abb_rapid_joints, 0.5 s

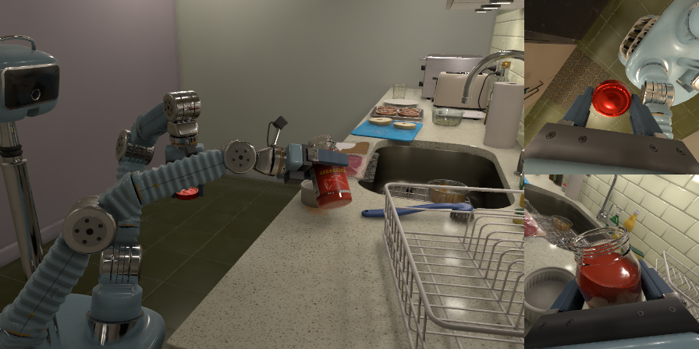R joints -60 46 -34 47 -5 25 152, 652 208 1024, 86 47 -18, 47 -61 63, 79. L joints -56 -14 -16 91 -21 114 149, 280 221 919, 1 0 -100, -91 -42 0, 59. Torso joints 236. Camera 728 -675 1315, -25 91 -33, 96 27 1
T_ROB_R: MoveAbsJ [-59.9,46.0,-33.6,46.6,-5.3,25.0,151.9], vmax, fine, tool0;
T_ROB_R: g_MoveTo 79.2;
T_ROB_L: MoveAbsJ [-55.9,-13.8,-16.1,90.8,-21.0,114.0,149.0], vmax, fine, tool0;
T_ROB_L: g_MoveTo 59.2;
Set_torso [236.2];

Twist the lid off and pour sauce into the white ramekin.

T_ROB_R: MoveAbsJ [-58.6,50.8,-35.7,40.1,-6.9,26.9,151.7], vmax, fine, tool0;
T_ROB_R: g_MoveTo 69.3;
T_ROB_L: MoveAbsJ [-55.9,-13.8,-16.0,90.8,-20.9,114.0,149.1], vmax, fine, tool0;
T_ROB_L: g_MoveTo 49.5;
